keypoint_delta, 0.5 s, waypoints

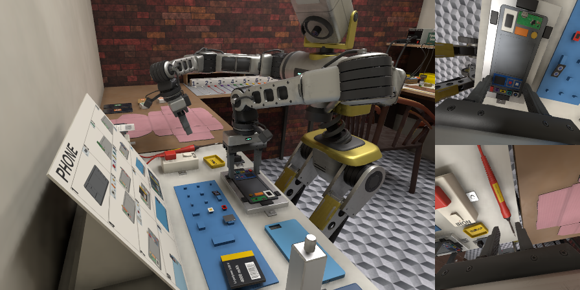R -103 322 913, 33 94 10, -31 0 95, 33. L 77 374 705, 2 100 0, -95 2 -31, 66. Base. Camera 409, 0 39 92, 100 0 0

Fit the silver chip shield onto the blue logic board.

R501500500498500500498499500 L483490432503500505492500501 B499500500
